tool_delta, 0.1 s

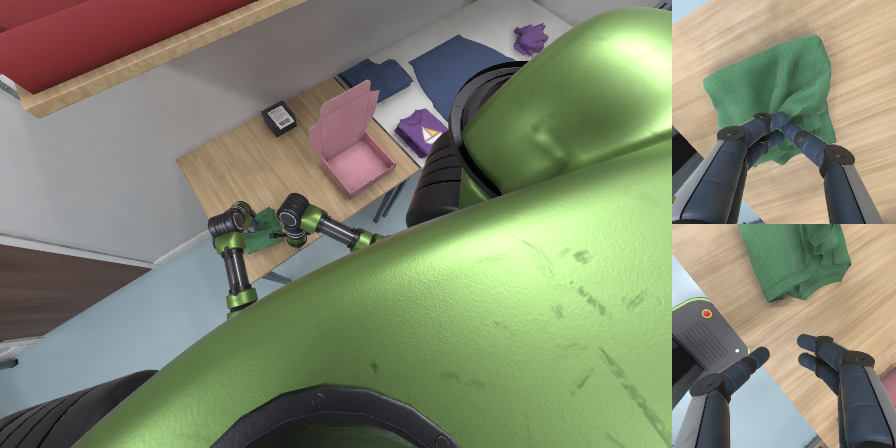R -152 817 229, -20 94 28, -14 -31 94, 30, tips 0 -25 145, 12 23 147, -12 23 147. L -322 839 273, 0 100 2, -11 -2 99, 0, tips 0 6 146, 12 -5 147, -12 -6 147. Base. Camera 1700, 0 95 31, 100 0 0

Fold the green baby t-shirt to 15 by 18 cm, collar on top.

R500500500500500500501t500500500i500500500m500500501 L498515508497501499501t500474483i500520489m500521488 B500500500
